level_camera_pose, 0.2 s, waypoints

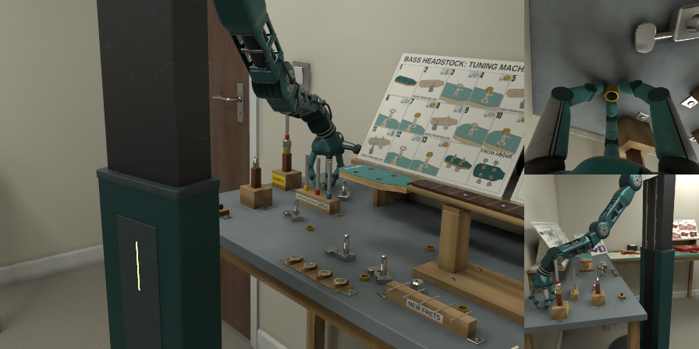R 187 504 1757, -4 100 6, -85 0 -53, 30, tips 0 -24 153, 20 11 152, -20 12 153. Base. Camera 1362, 0 26 96, 100 0 0
R547626689496600506415500447030t500500500i500500500m500500500 B500500500

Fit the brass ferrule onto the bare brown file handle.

R547626689496600506415500447021t500505500i496498501m505497500
